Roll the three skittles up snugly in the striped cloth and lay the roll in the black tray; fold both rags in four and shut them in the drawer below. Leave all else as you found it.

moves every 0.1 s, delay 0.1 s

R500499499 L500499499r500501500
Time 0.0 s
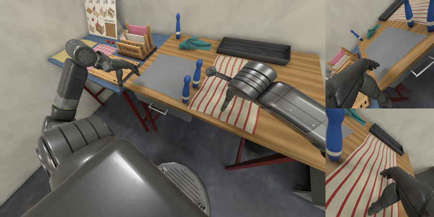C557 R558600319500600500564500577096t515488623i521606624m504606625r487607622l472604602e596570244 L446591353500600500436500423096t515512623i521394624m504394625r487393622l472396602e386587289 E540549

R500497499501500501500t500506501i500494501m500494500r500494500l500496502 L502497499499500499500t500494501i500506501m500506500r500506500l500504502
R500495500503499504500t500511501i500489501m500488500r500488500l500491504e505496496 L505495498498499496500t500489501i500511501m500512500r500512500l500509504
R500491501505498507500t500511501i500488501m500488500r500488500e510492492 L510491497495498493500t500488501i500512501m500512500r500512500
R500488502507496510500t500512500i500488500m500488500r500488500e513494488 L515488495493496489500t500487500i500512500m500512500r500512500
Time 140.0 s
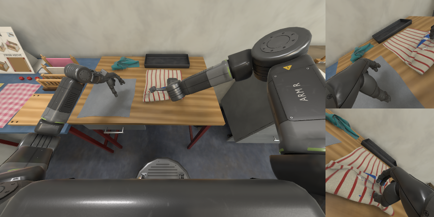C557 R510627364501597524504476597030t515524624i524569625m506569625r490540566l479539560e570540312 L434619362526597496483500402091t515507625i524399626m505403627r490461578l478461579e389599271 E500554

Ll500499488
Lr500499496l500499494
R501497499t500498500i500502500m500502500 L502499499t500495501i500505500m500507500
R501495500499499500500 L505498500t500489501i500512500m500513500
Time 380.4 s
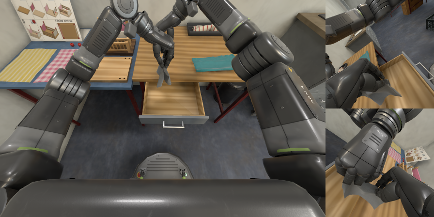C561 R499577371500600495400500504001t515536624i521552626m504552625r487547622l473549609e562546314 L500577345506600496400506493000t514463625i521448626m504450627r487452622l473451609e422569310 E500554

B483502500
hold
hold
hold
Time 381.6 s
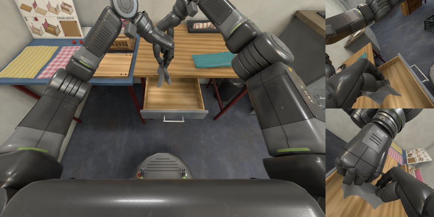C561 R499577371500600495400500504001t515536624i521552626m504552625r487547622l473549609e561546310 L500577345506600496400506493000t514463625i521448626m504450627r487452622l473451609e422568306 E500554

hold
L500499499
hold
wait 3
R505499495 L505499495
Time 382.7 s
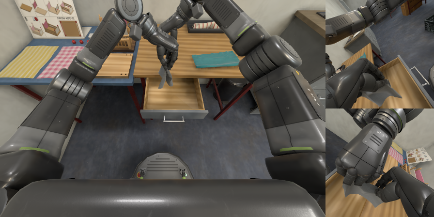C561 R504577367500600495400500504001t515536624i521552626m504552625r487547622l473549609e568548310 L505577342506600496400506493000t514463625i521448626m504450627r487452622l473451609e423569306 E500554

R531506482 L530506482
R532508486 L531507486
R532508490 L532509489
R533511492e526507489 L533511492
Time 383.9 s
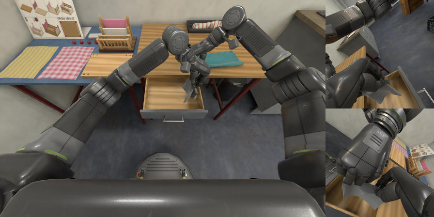C561 R536596358500600495400500504001t515536624i521552626m504552625r487547622l473549609e597561297 L537596332506600496400505493000t514463625i521448626m504450627r487452622l473451609e444577306 E500554

R502513499 L501513499
L500506499
R499501499 L499502499
hold
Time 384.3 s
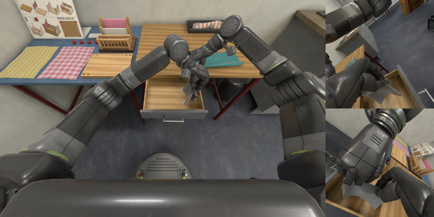C561 R537601358500600495400500504001t515536624i521552626m504552625r487547622l473549609e598564296 L538601333506600496400506493000t514463625i521448626m504450627r487452622l473451609e445580305 E500554

hold
hold
R499499500
R498499500 L498498499
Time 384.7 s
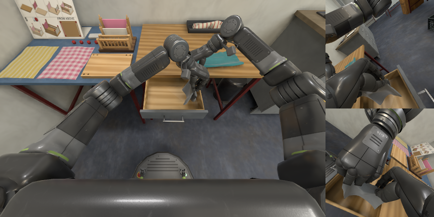C561 R537601358500600495400500504001t515536624i521552626m504552625r487547622l473549609e598564296 L538601333506600496400506493000t514463625i521448626m504450627r487452622l473451609e445580305 E500554

hold
L498498499
hold
hold
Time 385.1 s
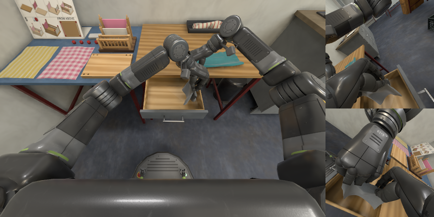C561 R537601358500600495400500504001t515536624i521552626m504552625r487547622l473549609e597564296 L538601333506600496400506493000t514463625i521448626m504450627r487452622l473451609e445580305 E500554

hold
hold
hold
hold
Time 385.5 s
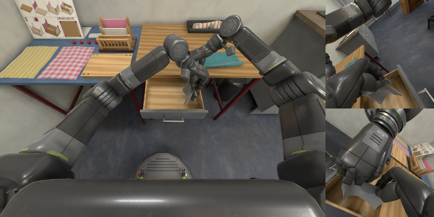C561 R537601358500600495400500504001t515536624i521552626m504552625r487547622l473549609e597564296 L538601333506600496400506493000t514463625i521448626m504450627r487452622l473451609e444580305 E500554

hold
hold
hold
R499503499 L499503499
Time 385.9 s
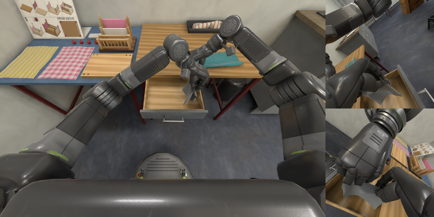C561 R537601358500600495400500504001t515536624i521552626m504552625r487547622l473549609e597564296 L538601333506600496400506493000t514463625i521448626m504450627r487452622l473451609e444580305 E500554

R499508499 L499508499
R499514499 L499515499500500501500
R499518499 L498519499
R497522499e497507500 L497522498
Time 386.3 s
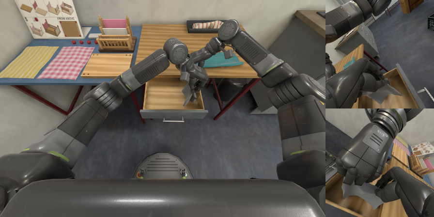C561 R537605358500600495400500504001t515536624i521552626m504552625r487547622l473549609e597565296 L538605333505600496400505493000t514463625i521448626m504450627r487452622l473451609e444581304 E500554

R493523499 L493523499
R487517499 L487518499
R481512499 L481512499
R476507499 L476507499
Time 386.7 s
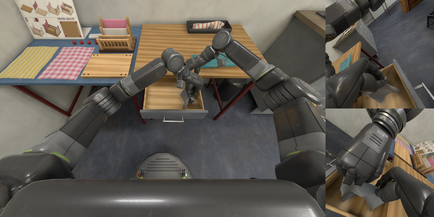C561 R534613358500600495400500504001t515536624i521552626m504552625r487547622l473549609e596569296 L535613333505600496400505493000t514463625i521448626m504450627r487452622l473451609e442586302 E500554

R473505499 L473505498
R473504499 L473505499500500499500
R473506499500499499500 L473506499e475505495
R475508499500500498500 L474508499500500498500
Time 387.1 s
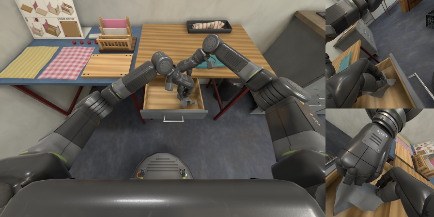C561 R524616358500600495400500504001t515536624i521552626m504552625r487547622l473549609e591571298 L525616333506600496400506493000t514463625i521448626m504450627r487452622l473451609e434589300 E500554

R475510499500500498500 L475510499
R475510499 L476512499500500498500
R476512499501500498500e482502507 L476512499
R477513499e482501507 L477513498500500498500
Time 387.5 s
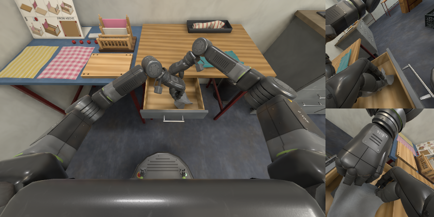C561 R515620358502600495400502504001t515536624i521552626m504552625r487547622l473549609e585572301 L516620333508600496401508493000t514463625i521448626m504450627r487452622l473451609e425591297 E500554

R478513499500500498500 L478513498
R479514499500500499500 L478515499500500498500
R479515500500500498500 L478516499
R479516499 L479516499500500498500
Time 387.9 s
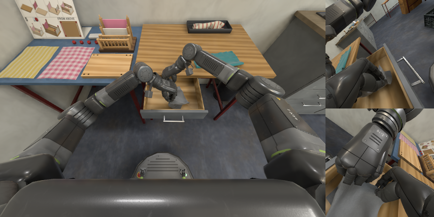C561 R507626358504600495400505504001t515536624i521552626m504552625r487547622l473549609e578574303 L508626333510599496401510493000t514463625i521448626m504450627r487452622l473451609e418594293 E500554

R479516499 L480516499
R480516499501500499500 L479516499
R480515499501500498500 L479516499500500499500
R479515499 L478515499
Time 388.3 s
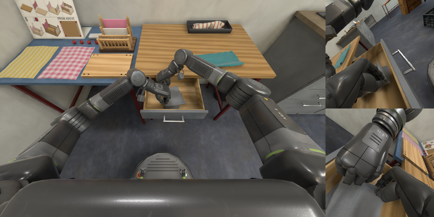C561 R499633358506600495400506504001t515536624i521552626m504552625r487547622l473549609e571576304 L500632333512599496401512493000t514463625i521448626m504450627r487452622l473451609e412597288 E500554

R479514499500500499500 L480515499500500499500
R481513499 L481513499500500499500
R484511499500500499500 L484511499
R489508499 L488508499
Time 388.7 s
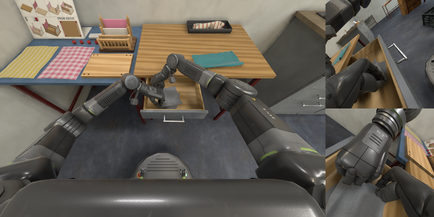C561 R491638358508600495400508504001t515536624i521552626m504552625r487547622l473549609e562578305 L492638333514599496401513493000t514463625i521448626m504450627r487452622l473451609e407599283 E500554

R492504500 L493505499
R497501500 L496502499
hold
R501499499
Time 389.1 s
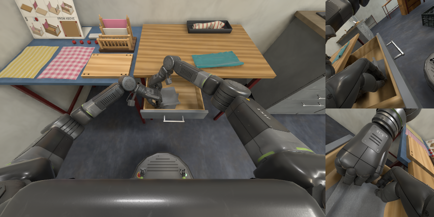C561 R488640358509599495400509504001t515536624i521552626m504552625r487547622l473549609e558579305 L489640333514599496401513493000t514463625i521448626m504450627r487452622l473451609e405599281 E500554

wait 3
R501498499t502512496i499492497m500498499r500502500l499501500 L501498499t502484494i500507497m500505497r500499500l499499500
R501497499t501503498i500501499m500505500r500507500l499506500 L501497499t502495497i500498499m500496498r500493500l500495500
R501495500t500494500i500511500m500511500r499520502l499515501 L501496499t501506499i500488501m500486499r499484500l499484501
R500494500t500490501i500514500m500514501r500514500l499518501 L500495499t501511500i499488500r500486500l500482500
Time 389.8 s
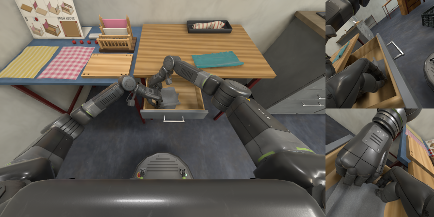C561 R489640358509600495400509504003t515537624i521554626m504555625r487551622l472553609e558579305 L490640333514599496401513493000t514462624i521446625m504448625r487448622l472448609e405599281 E500554

R500494499t500489501i500513500m500511501r501508499l500512500 L500494499t500513501i500488500m501488500r501492499l500487500
R500494498t500494501i500506500r501506499l501506499 L500494499t500507500m500493500r501493499l501494499
Rt500498500r500505500l501503499 L501495499m500496500l500497499
R501496499 L501496500
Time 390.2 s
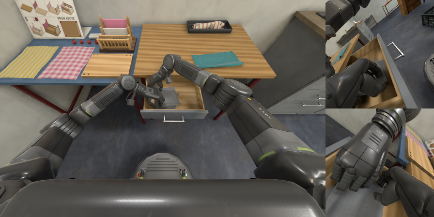C561 R488638358509600495400509504026t515526625i521568626m504567626r488566622l472568609e559578305 L489638333514599496401513493026t515474624i521433625m504433625r488434621l472432609e404599282 E500554

R501492499 L501492500l500499500
R500486499 L500487500
R500478498e505488504 L500478499
R500473497e507486505 L499473499
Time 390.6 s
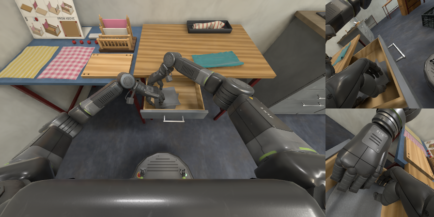C561 R488635358508600495400509504026t515527624i521567626m504568626r487568622l473570609e559577306 L489635333514599496401513493026t515474624i521433625m504433625r488432621l472430609e404598282 E500554

R502469497500503501500 L498469499
R505469497500507502500 L496467499500500502500
R511469496500509503500 L493466498500500503500
R517470494501510503500 L491466497500500503500
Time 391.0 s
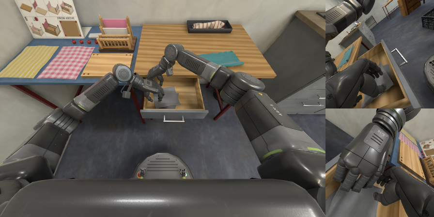C561 R489624357507600495401507509026t515527624i521567626m504568626r487568622l473570609e564572307 L488623333512599496401512493026t515474624i521433625m504433625r488432621l472430609e403594284 E500554

R524472493501511504500 L488468496500500503500
R527473492500511504500 L485469495500500504500
R529477492500510503500 L483471496500500504500e488481504
R527482491500508502500e532492490 L485476496500500503500
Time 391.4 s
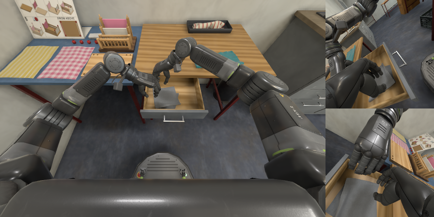C561 R498613355501600495403502523026t515526624i521567626m504568626r487568622l473570609e578570304 L483611331508600496401508493026t515474624i521433625m504433625r488432621l472430609e399588287 E500554

R522487493500506502500 L488482497
R515492495500504502500 L492488497499500501500
R508496498
R503498499500501500500
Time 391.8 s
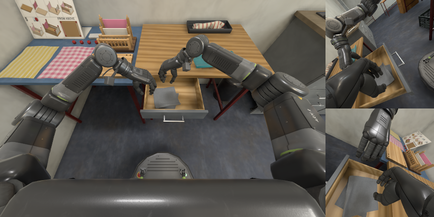C561 R505609353498600496405500530026t515526624i521567626m504568626r487568622l473570609e588568301 L478605331506600496400505493026t515474624i521433625m504433625r488432621l472430609e395583287 E500554

L500499499
hold
hold
hold
hold
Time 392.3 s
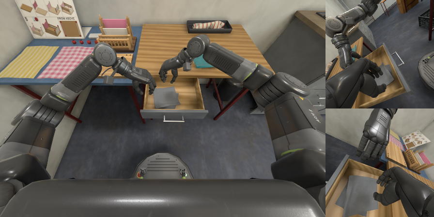C561 R505609353498600495405500531026t515526624i521567626m504568626r487568622l473570609e589568301 L478605331506600496400505493026t515474624i521433625m504433625r488432621l472430609e395583287 E500554

R501499499 L502499499
R502499499
hold
hold
R500499499
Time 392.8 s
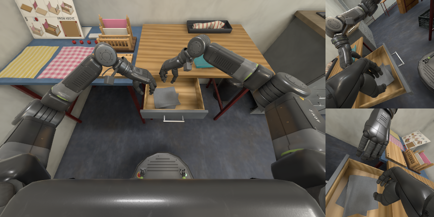C561 R506609353498600495405500531026t515526624i521567626m504568626r487568622l473570609e589568300 L478605331506600496400505493026t515474624i521433625m504433625r488432621l472430609e395583287 E500554

hold
R501499499500502500500t500497500i500503500m500503500r500503500l500503500
R503499497500504500500
R506500496500508500500
R509501494500512499500
R511503493500516499500
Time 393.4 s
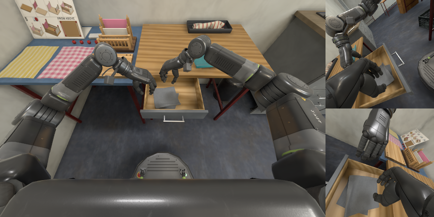C561 R507609352498600495407500536031t515524624i521570626m504570626r487571622l473572609e591568300 L478605331506600496400505493026t515474624i521433625m504433625r488432621l472430609e396583287 E500554

R511505492500518499500
R511508491500519499500
R511510491500519500500
R512511490499519500500
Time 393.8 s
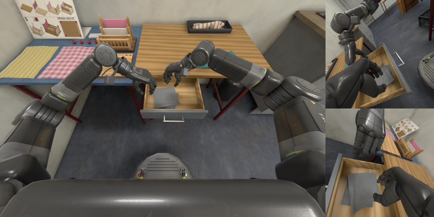C561 R511611350499600496417501556032t515524624i521570626m504571626r487571622l473573609e597568296 L478605331506600496400505493026t515474624i521433625m504433625r488432621l472430609e395583287 E500554

R512513490499519499500e511503491
R511515490499519499500e509504492
R510516489500519498500
R511517489500519499500
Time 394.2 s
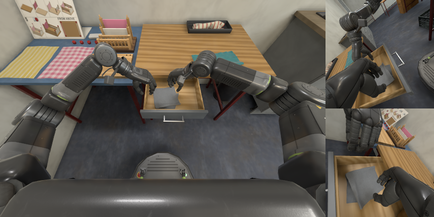C561 R515617347498600495434502575032t515524624i521570626m504571626r487571622l473573609e601570293 L478605331506600496400505493026t515474624i521433625m504433625r488432621l472430609e395583287 E500554

R510517489500519499500
R510519489500519499500
R510522488500519499500
R510525488500518500500
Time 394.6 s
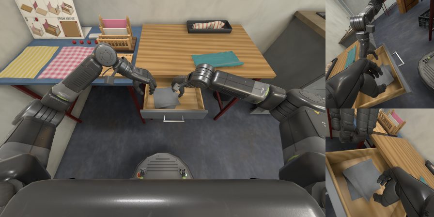C561 R519624343498600496454503589032t515524624i521570626m504571626r487571622l473573609e603574289 L478605331506600496400505493026t515474624i521433625m504433625r488432621l472430609e395583287 E500554

R508525489500516500500
R506522491500513500500
R504516493500509500500
R503510495500505500500
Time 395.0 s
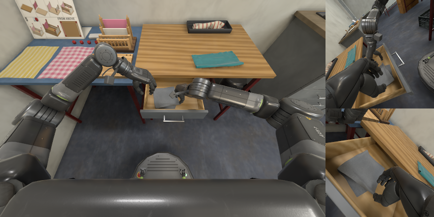C561 R522633339498600496475503597032t515524624i521570626m504571626r487571622l473573609e603581286 L478605331506600496400505493026t515474624i521433625m504433625r488432621l472430609e395583287 E500554

hold
hold
hold
R500502500500502499500
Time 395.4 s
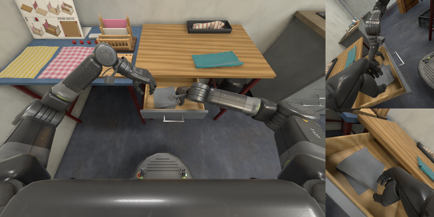C561 R523636338497600496479503598032t515524624i521570626m504571626r487571622l473573609e603583285 L478605331506600496400505493026t515474624i521433625m504433625r488432621l472430609e395583287 E500554

R500505500501504499500
R500509499501506499500e495505502
R500511499502507499500e494506502
R500512499502508499500
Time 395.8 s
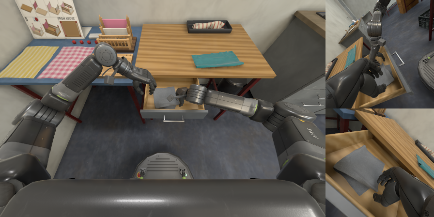C561 R523639338498600497485503599032t515524624i521570626m504571626r487571622l473573609e602584285 L478605331506600496400505493026t515474624i521433625m504433625r488432621l472430609e395583287 E500554

R499511499502507499500
R500508499502506499500
R500505499502504499500
R500503499501502499500
